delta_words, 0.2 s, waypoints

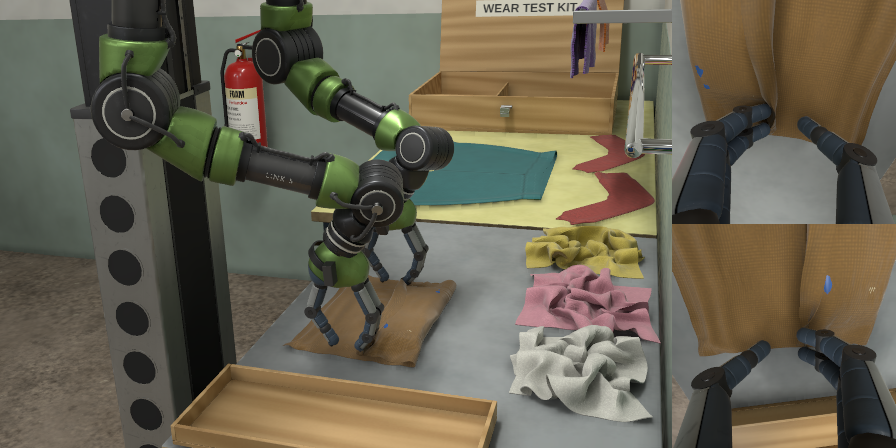R -11 576 1109, 7 100 -2, 94 -7 -33, 28, tips 0 -23 146, 12 22 147, -12 22 147. L 78 574 1334, 7 100 -2, -94 7 33, 28, tips 0 23 145, 12 -22 146, -12 -22 147. Base. Camera 1405, -2 34 94, 100 5 0

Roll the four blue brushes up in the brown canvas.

R left 6 away 2 tipleft 1 open 1t500500500i500500500m500500500 L left 6 away 3 open 1t500500500i500500500m500499500 B500500500
